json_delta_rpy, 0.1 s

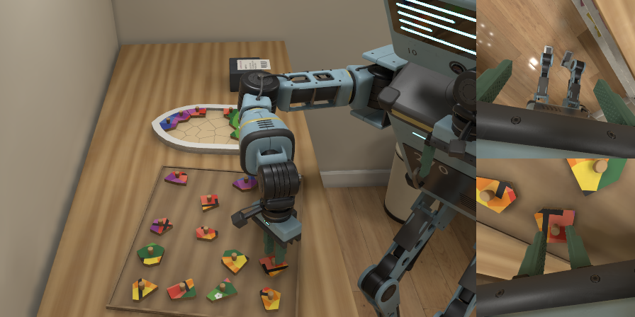R 557 -144 52, 0 0 -100, -10 -99 0, 27. L 350 107 289, 0 0 -100, 0 -100 0, 110. Base. Camera 1142 413 915, -52 -61 -60, -75 66 -1

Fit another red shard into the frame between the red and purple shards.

{"right": {"position": {"x": 0.2, "y": 0.1, "z": -5.0}}}
